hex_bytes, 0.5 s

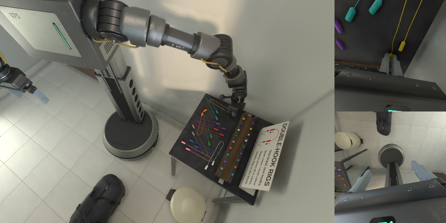R -533 501 355, 0 100 0, -97 0 25, 110. L 392 895 486, 17 98 -13, 60 0 80, 8. Base. Camera 1689, -2 87 49, 100 3 0

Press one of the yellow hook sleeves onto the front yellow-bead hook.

8008008008008008000007D57CC76080382083DF47800800800
